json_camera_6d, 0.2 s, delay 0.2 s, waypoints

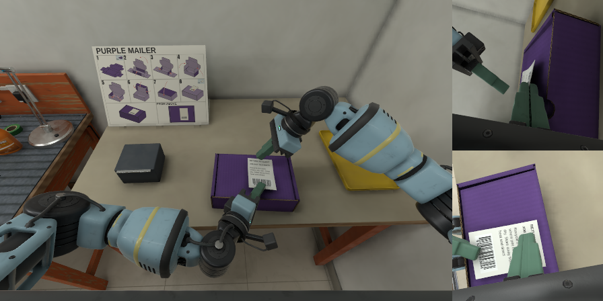R 103 12 571, -50 56 66, 4 -74 67, 0. L 92 102 531, 54 -50 67, -9 76 64, 0. Base. Head 0 49. Camera 553, 0 -66 -75
{"right": {"position": [0.103, 0.012, 0.571], "rotation": [-0.866, -0.360, -0.348, 0.042, -0.745, 0.666], "gripper": 0.000}, "left": {"position": [0.092, 0.102, 0.531], "rotation": [0.837, 0.405, -0.368, -0.089, 0.763, 0.640], "gripper": 0.000}, "base": [0.000, 0.000, 0.000], "head": [0.000, 0.849]}

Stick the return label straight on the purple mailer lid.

{"right": {"position": [0.103, 0.034, 0.596], "rotation": [-0.868, -0.351, -0.352, 0.031, -0.746, 0.665], "gripper": 0.000}, "left": {"position": [0.092, 0.101, 0.531], "rotation": [0.837, 0.406, -0.367, -0.089, 0.764, 0.639], "gripper": 0.000}, "base": [0.000, 0.001, 0.000], "head": [-0.001, 0.849]}
